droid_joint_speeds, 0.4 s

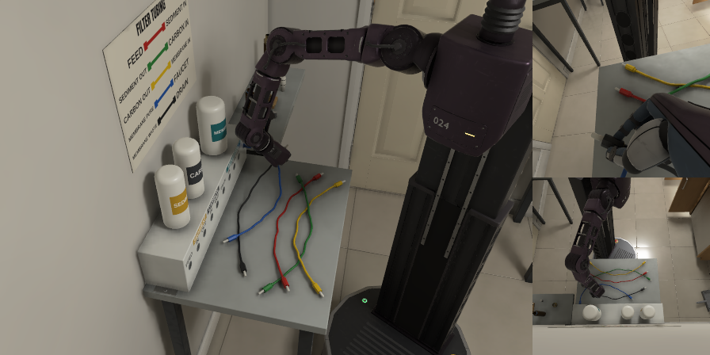R joints 29 80 -97 76 104 -62 -88, 68 -505 909, -64 -45 -62, -16 87 -47, 3, tips 13 29 104, 13 50 105, 6 38 53, -9 35 47, -18 35 43. Torso joints 860. Base. Camera 984 239 1851, -56 -49 -67, -66 75 0

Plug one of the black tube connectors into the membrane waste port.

[0.06, 0.09, 0.00, 0.41, -0.64, -0.04, -0.23, 1.00, 0.000, 0.000, 0.000, 0.000, 0.000, 0.000, 0.000, 0.000, 0.000, 0.000, 0.000, 0.000, 0.000, 0.000, 0.000, 0.000, 0.000, 0.000, 0.000]
